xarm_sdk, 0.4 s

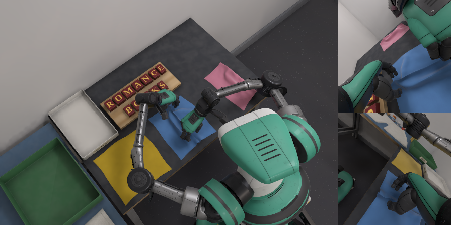R 425 54 42, -1 1 -100, 0 100 1, 38, tips 15 20 124, 24 73 126, 6 73 125, -10 40 66, -22 39 59. L 590 49 41, -1 0 -100, 1 100 0, 38, tips 15 -20 124, 24 -74 125, 7 -73 125, -10 -40 66, -21 -39 60. Base. Camera -13 478 1520, 36 -25 -90, -63 -77 -4
right.set_servo_cartesian([425.3, 53.8, 42.1, 179.6, -0.8, 179.9])
right.set_gripper_position(338)
right.move_thumb(15.0, 20.2, 124.0)
right.move_index(23.9, 73.3, 125.5)
right.move_middle(6.4, 73.3, 125.2)
right.move_ring(-10.1, 40.3, 65.7)
right.move_little(-21.6, 38.9, 59.2)
left.set_servo_cartesian([590.2, 48.6, 41.1, -179.8, -0.6, 179.6])
left.set_gripper_position(340)
left.move_thumb(15.1, -20.1, 124.3)
left.move_index(23.6, -73.5, 124.9)
left.move_middle(6.6, -73.5, 125.1)
left.move_ring(-9.8, -40.3, 66.3)
left.move_little(-21.0, -38.8, 59.7)
base.move(0.0, 0.0, 0.0)

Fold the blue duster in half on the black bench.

right.set_servo_cartesian([432.1, 54.4, 26.7, 179.9, -0.5, 179.9])
right.set_gripper_position(339)
right.move_thumb(14.9, 20.1, 123.9)
right.move_index(24.2, 73.1, 125.7)
right.move_middle(6.4, 73.1, 125.1)
right.move_ring(-10.1, 40.3, 65.8)
right.move_little(-21.3, 38.9, 59.3)
left.set_servo_cartesian([590.3, 49.4, 26.5, -179.5, -0.3, 179.6])
left.move_thumb(15.1, -19.7, 124.3)
left.move_index(24.2, -74.0, 125.4)
left.move_middle(6.4, -73.8, 125.2)
left.move_ring(-9.9, -40.8, 65.5)
left.move_little(-20.7, -38.6, 59.8)
base.move(0.0, 0.1, 0.0)
